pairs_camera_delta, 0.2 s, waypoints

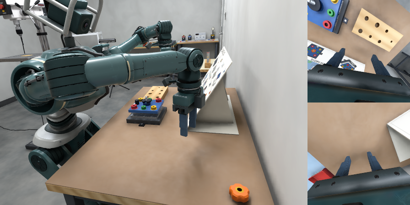R 107 77 607, 6 93 37, 56 -34 76, 50. L 66 -160 1004, 8 93 37, 0 -37 93, 80. Base. Camera 395, -7 -93 -37

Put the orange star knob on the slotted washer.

R: position x=+24 y=+22 z=-43 rotation rx=+0.1 ry=+9.4 rz=+3.5 grip=+3 | L: position x=+0 y=+0 z=+0 | base forward=+0 left=+0 turn_left=+0.0
